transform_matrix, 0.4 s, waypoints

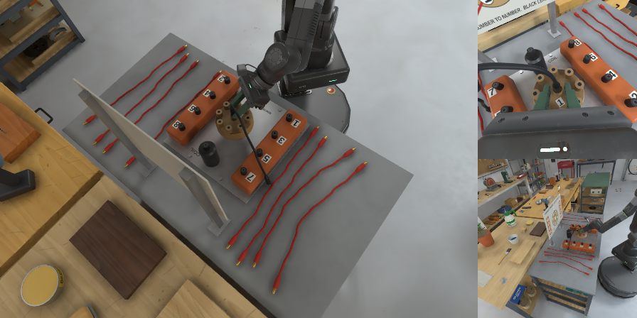R 399 -368 136, 14 -69 -71, -98 -19 -1, 28. Base. Camera 970 -370 981, -43 -2 -90, 17 98 -10
matrix: 0.132 -0.981 0.139 0.399 -0.696 -0.192 -0.692 -0.368 0.706 -0.005 -0.709 0.136; gripper: 0.028
base: 0.000 0.000 0.000

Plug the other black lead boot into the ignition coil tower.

matrix: 0.168 -0.976 0.140 0.397 -0.692 -0.218 -0.688 -0.346 0.702 0.019 -0.712 0.149
